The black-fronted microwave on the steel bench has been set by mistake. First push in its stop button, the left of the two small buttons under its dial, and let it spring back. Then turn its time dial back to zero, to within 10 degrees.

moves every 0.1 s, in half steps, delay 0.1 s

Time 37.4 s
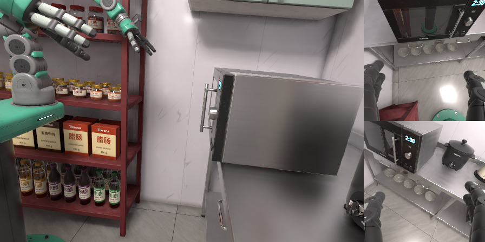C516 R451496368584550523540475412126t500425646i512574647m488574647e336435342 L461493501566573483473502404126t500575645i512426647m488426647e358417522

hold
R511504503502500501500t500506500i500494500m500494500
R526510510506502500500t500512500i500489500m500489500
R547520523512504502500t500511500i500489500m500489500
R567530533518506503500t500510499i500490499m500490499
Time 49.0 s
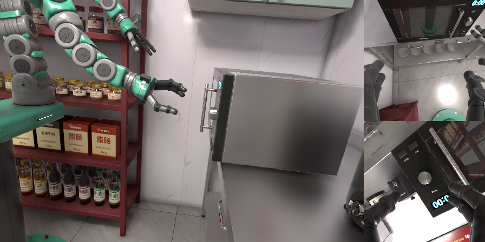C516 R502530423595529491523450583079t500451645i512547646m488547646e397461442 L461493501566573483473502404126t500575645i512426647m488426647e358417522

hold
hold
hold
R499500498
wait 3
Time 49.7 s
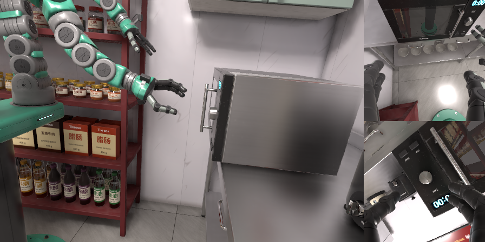C516 R502530423595529491524450583079t500451645i512547646m488547646e397461442 L461493501566573483473502404126t500575645i512426647m488426647e358417522

hold
hold
hold
hold
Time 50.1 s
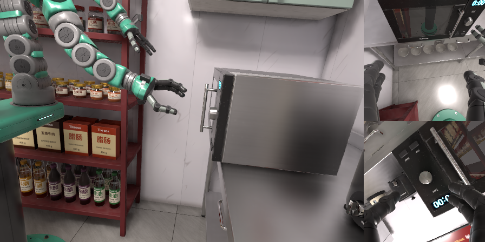C516 R502530423595529491524450583079t500451645i512547646m488547646e397461442 L461493501566573483473502404126t500575645i512426647m488426647e358417522

hold
hold
hold
hold
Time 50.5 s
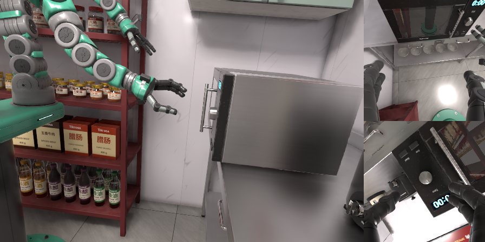C516 R502530423595529491524450583079t500451645i512547646m488547646e397461442 L461493501566573483473502404126t500575645i512426647m488426647e358417522

done
